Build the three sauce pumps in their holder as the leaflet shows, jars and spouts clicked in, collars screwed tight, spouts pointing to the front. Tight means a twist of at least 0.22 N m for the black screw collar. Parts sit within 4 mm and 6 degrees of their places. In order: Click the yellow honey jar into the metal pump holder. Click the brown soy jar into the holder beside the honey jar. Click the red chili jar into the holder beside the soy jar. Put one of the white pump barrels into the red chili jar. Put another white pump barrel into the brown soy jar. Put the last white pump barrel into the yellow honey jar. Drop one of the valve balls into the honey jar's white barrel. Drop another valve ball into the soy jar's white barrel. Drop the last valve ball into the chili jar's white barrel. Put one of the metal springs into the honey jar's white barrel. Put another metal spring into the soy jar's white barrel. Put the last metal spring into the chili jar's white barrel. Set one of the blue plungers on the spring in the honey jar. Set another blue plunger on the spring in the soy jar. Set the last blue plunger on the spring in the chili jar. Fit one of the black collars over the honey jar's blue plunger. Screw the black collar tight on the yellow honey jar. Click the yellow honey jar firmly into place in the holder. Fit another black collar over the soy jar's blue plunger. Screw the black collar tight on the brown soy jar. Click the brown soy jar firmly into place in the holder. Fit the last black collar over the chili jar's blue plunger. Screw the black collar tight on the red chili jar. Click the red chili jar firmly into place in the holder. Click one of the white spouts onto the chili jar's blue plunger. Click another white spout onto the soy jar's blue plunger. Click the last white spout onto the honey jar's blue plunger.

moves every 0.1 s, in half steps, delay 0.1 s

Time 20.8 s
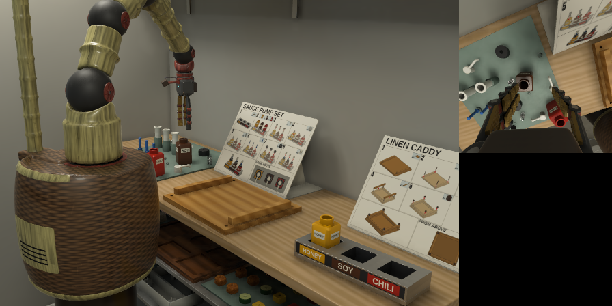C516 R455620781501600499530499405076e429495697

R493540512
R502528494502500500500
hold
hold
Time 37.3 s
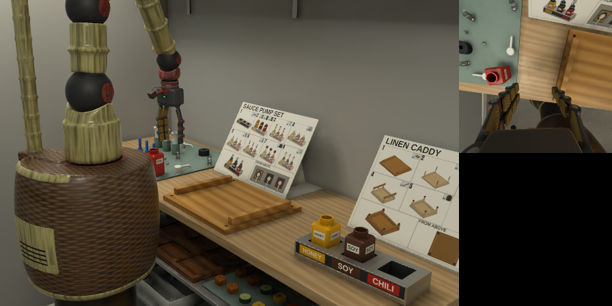C516 R446618723501600499575498434076e421469662

R429496589502498502500
R434504585
R441516574504498502500
R465534544
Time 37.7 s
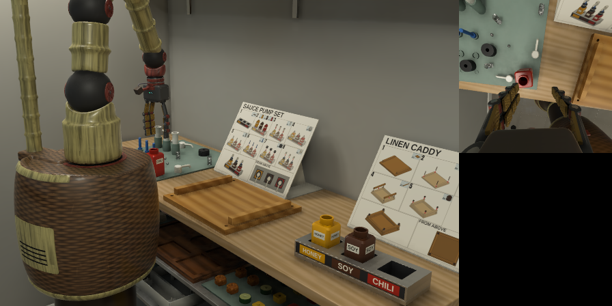C516 R431619741501600499576498435076e416474673

R489542513
R502528498
R502508496
hold
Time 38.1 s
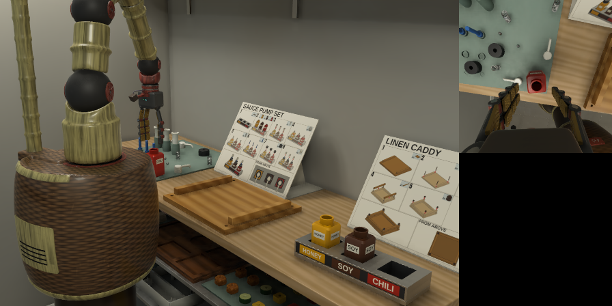C516 R428626745500600500576500435076e416478677

hold
Re505502518
hold
R502508498500498500500
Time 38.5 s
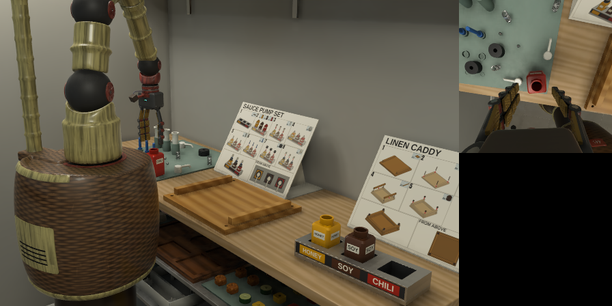C516 R428626745500600500576500435076e416477677

R500524496500494500500
R500542494500494500500
R500552498500496500500
R500554498
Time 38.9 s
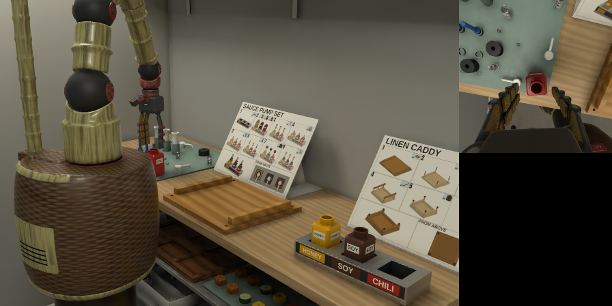C516 R428633745500600500578500438076e417482682

R500552496
R500540496
R500528496
R500516496
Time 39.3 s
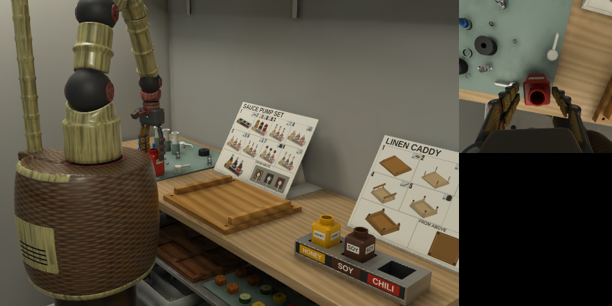C516 R428644745500600500578500438076e418488687

hold
hold
R500496496
hold
hold
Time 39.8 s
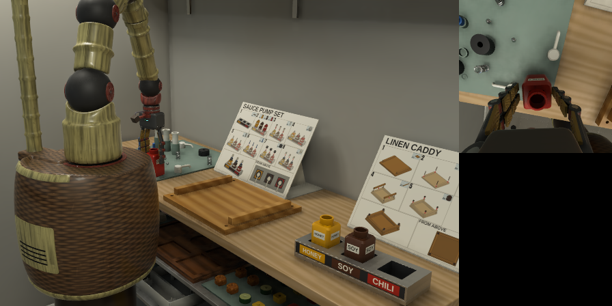C516 R428645745500600500578500438076e418489688

hold
R502496496
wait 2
R500496496
hold
R500496498500500500472
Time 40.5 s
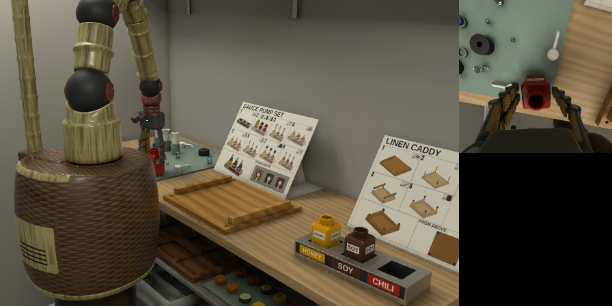C516 R428645745500600500578500438076e418488688

hold
hold
hold
hold
hold
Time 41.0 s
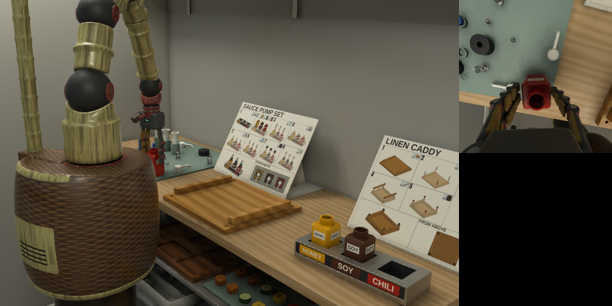C516 R428645745500600500578500438065e418488688

hold
hold
hold
hold
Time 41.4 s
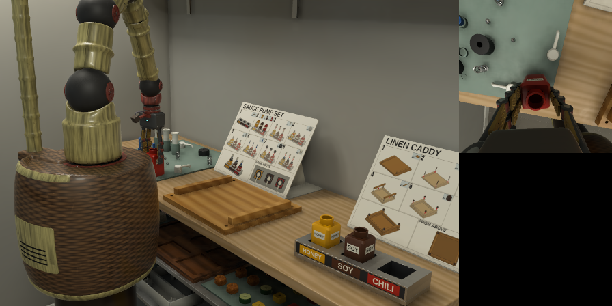C516 R428645745500600500578500438057e418488688

R502492496
R505470492
R511448483
R533442458
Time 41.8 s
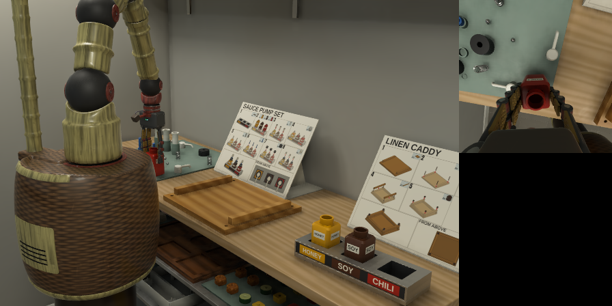C516 R429642744500600500579500438057e418485684

R553452430500502500500
R568466415
R570474413498502500500
R570478415498502500500
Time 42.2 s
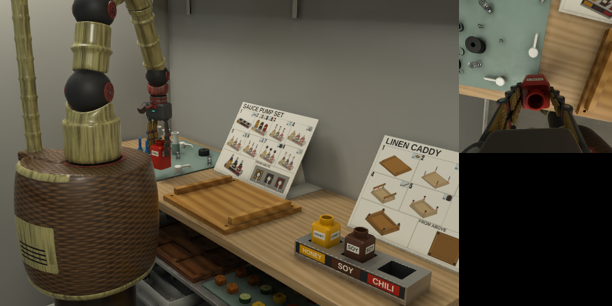C516 R440633730500600501578501437057e424476671

R568478415
R569478411498502498500
R571478411498504498500
R571476411
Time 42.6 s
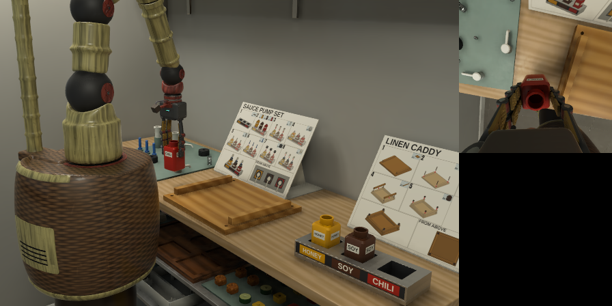C516 R455629712499600501577501436057e430471659

R572476413
R572478413498502498500
R570478413
R570478413498502498500
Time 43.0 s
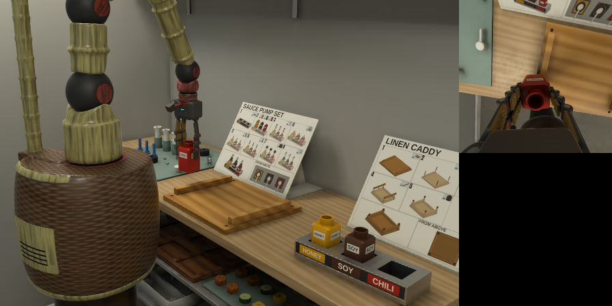C516 R470625694499600501576501435057e435467648

R570478413
R570478413498504500500
R570478413
R570478413496502498500
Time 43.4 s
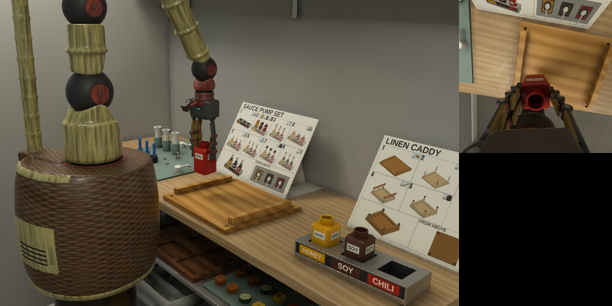C516 R484621676499600502575502433057e439465638

R570476413496502498500
R570476413
R572476413498502498500
R572478413
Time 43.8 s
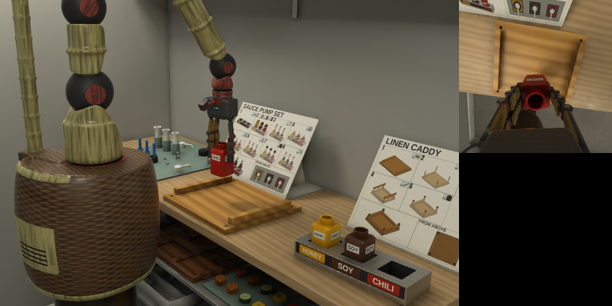C516 R499616658499600501574501433057e443464629

R570478413498502498500
R570478413
R570476415496504500500
R570476415
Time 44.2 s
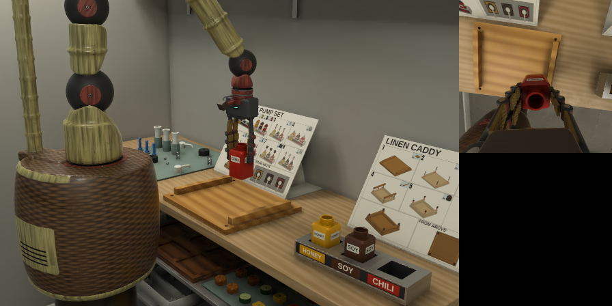C516 R514612640500600502573501432057e448464622

R570478415
R568478413498502498500
R568476413
R568476413498502498500
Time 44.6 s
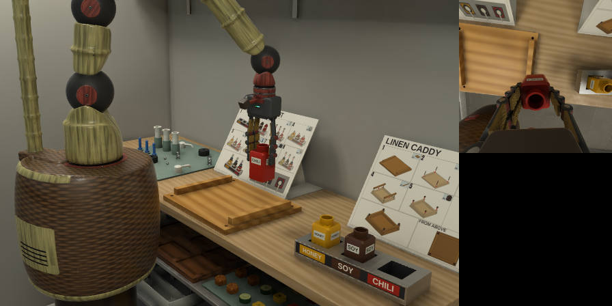C516 R529608622499600501572501430057e455466615

R570476415498502498500
R570478415498502498500
R570478413498502498500
R568482413498502500500
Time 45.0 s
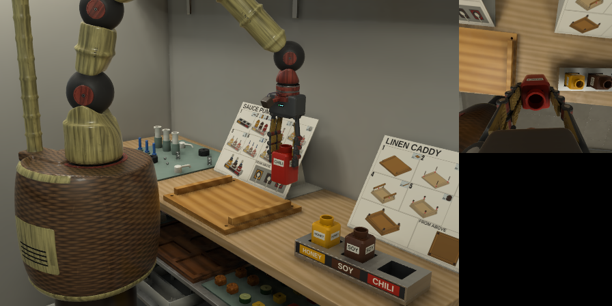C516 R544604604500600501571501429057e463470608

R568484413498502500500
R568492413498502498500
R568498413498504498500
R568506415
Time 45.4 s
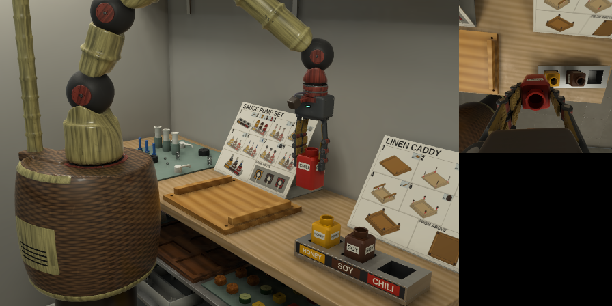C516 R559602585499600501570501428057e474478600

R568510415498502498500
R568514415
R568516415498502498500
R566516415
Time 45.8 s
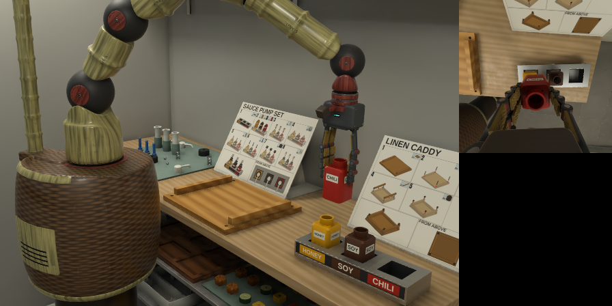C516 R574605567499600501568501427057e486490590

R566516417498502498500
R566516415498504496500
R566520417
R562524422
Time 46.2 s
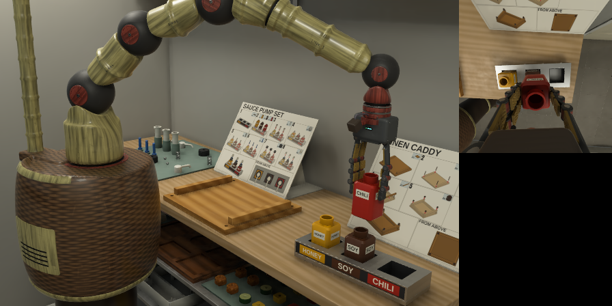C516 R589609549499600500567501426057e497507580

R557530430500502498500
R540552451
R518580475
R502582494
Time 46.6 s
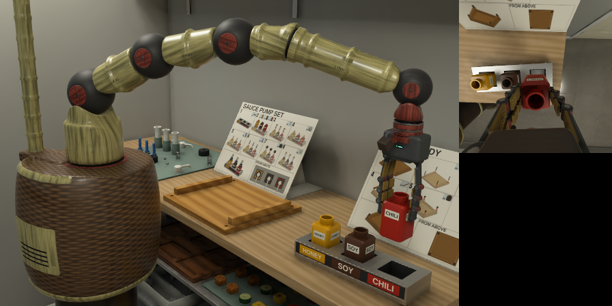C516 R600618536499600501566501425057e504529573

R496560500
R494532502
hold
hold
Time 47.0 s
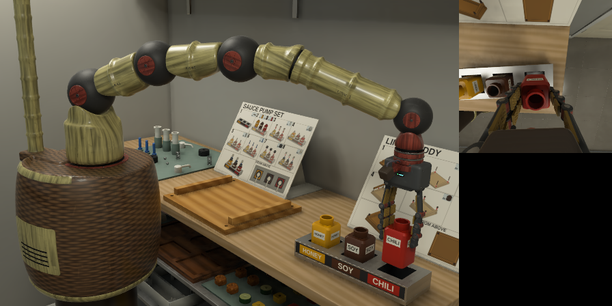C516 R600630535500600500566500425057e505533573

R496496502
R496498502
hold
hold
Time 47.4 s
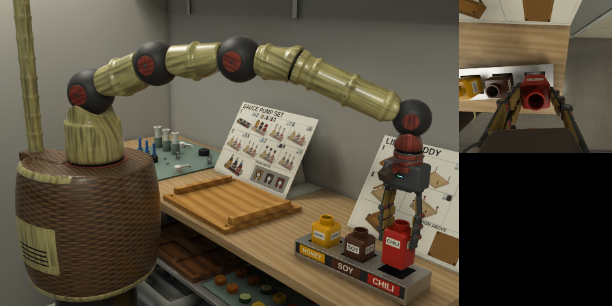C516 R600630535500600500566500425057e505533573

R492496503
hold
hold
hold
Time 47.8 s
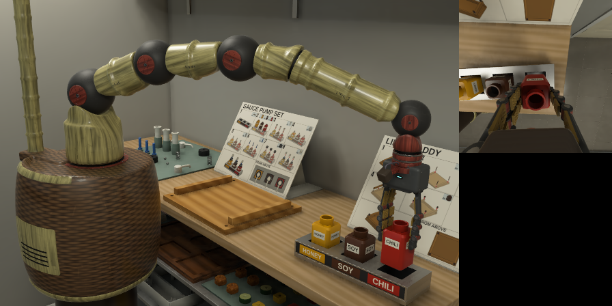C516 R600630536500600500566500425057e505532573

hold
R496512498500498500500
R496528496
R496536498
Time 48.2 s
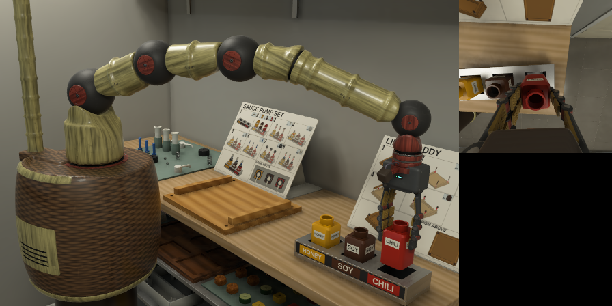C516 R600632536500600500567501426057e506535573

R496530500
R496526502
R494528502
R494528500
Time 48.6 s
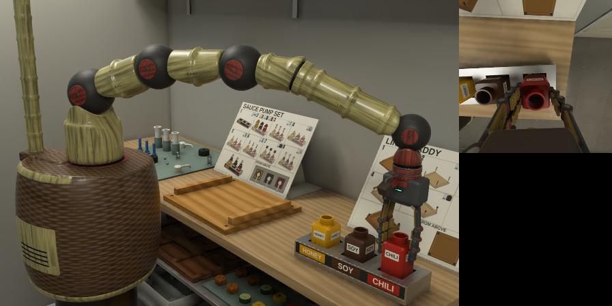C516 R600640535500600500567501426057e507539572

R496524500
R494522500
R492526501
R492528501
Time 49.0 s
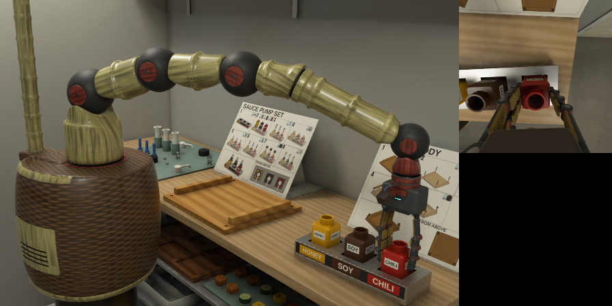C516 R600643535500600500567500426057e507542572

R492526501
R492516499
R494508498
R494500498
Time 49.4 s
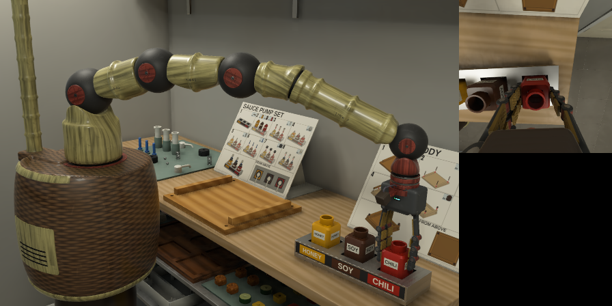C516 R600644536500600500567500426057e507542572

R494492498
R494490498
hold
hold
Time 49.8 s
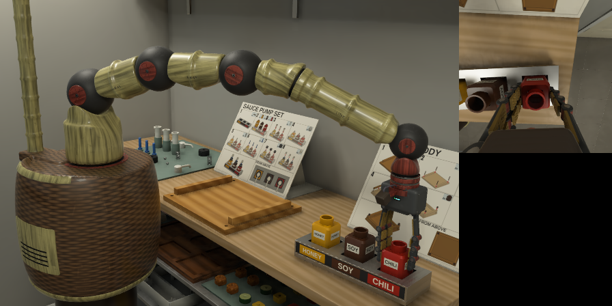C516 R600644536500600500567500426057e507540573

R496494500500500502519
R496496500
R496498500
R496494500
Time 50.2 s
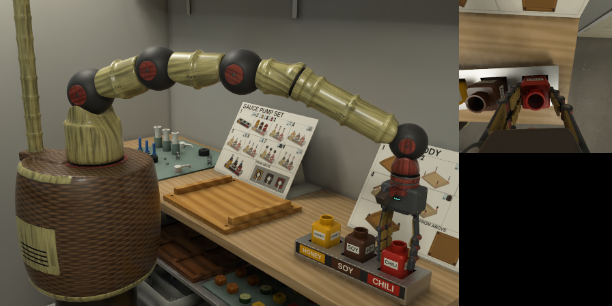C516 R600644536500600500567500426057e507541573

R496470500
R494438502
R487410511
R478402526
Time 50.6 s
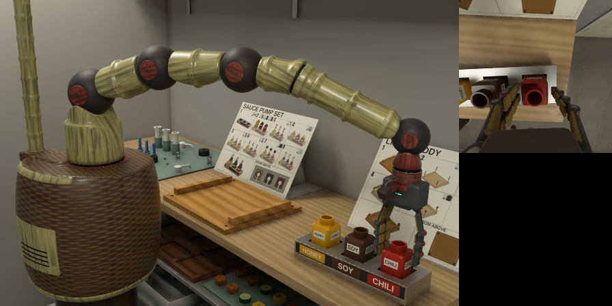C516 R600636536500600500567500426076e505533573

R464428556
R452462583
R443488598
R443490598
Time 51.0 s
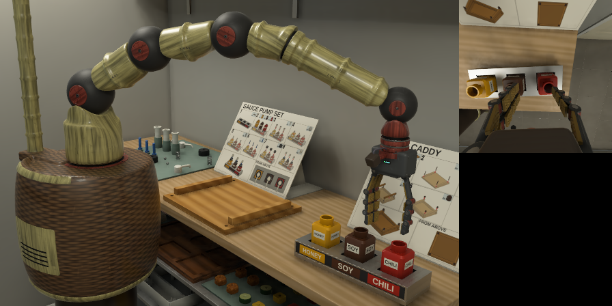C516 R592624549500600499567499426076e499512582

R441492598
R441492596502498500500
R441494596
R441494596
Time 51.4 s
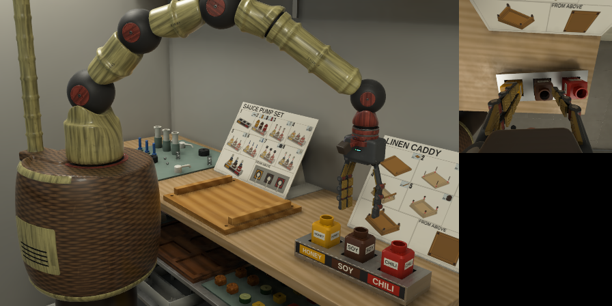C516 R581623570501600499567499426076e491498593

R443494598
R443492598
R441494598
R441494596
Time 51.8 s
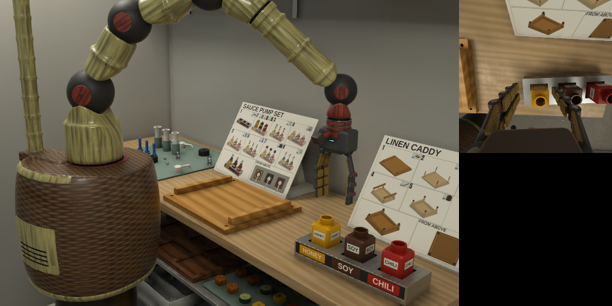C516 R569623591501600499567499426076e484489604

R443494596
R443494596
R443494596
R441494596
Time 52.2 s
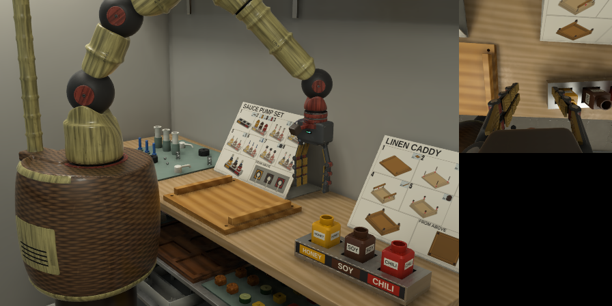C516 R557623611501600499567499426076e477483614

R441494596
R443494596
R443496596
R443496598
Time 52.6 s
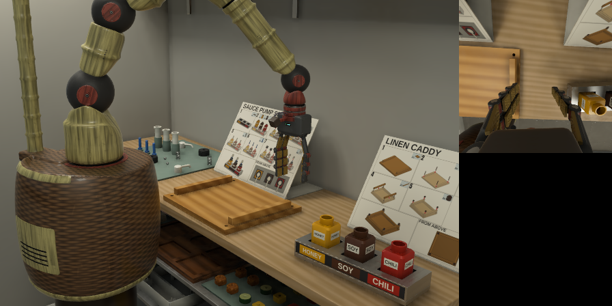C516 R545622632501600499567499426076e471478623

R443494598
R441494596
R443494596
R443496596
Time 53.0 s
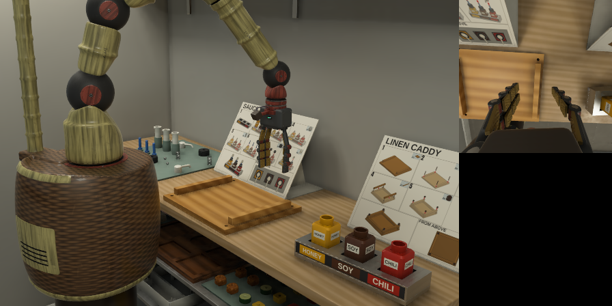C516 R534622653501600499567499426076e464476633

R445494598
R443494598
R443494598
R443496596
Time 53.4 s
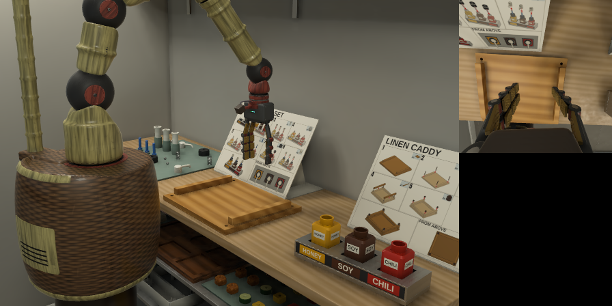C516 R522622674500600499567499426076e458475642

R445496596
R445494598
R445494598
R445494598
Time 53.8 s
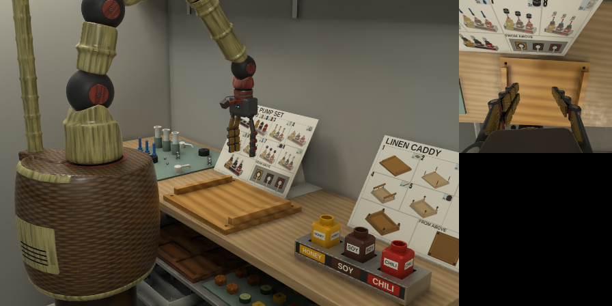C516 R510621695501600499567499426076e453475652

R445496598
R445496598
R445496598
R445496596
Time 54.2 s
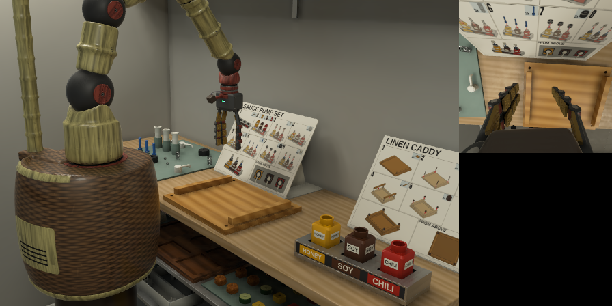C516 R498621715500600499567499426076e448477662

R445494596
R445494596
R445494598
R445496596
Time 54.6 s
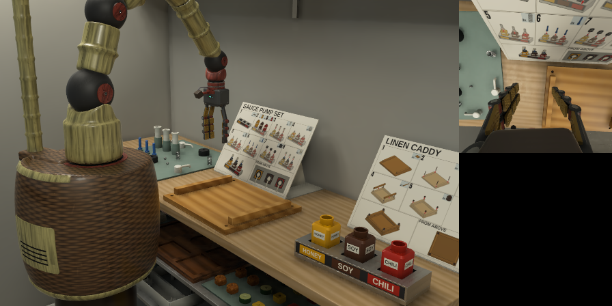C516 R486621736501600499567499426076e443481673

R447496596
R447494596
R447496594
R447494594
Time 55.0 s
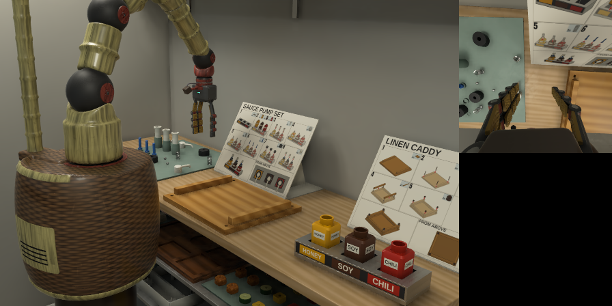C516 R475620757500600499567499426076e438487684

R445496594
R447494596
R447496594
R447494594
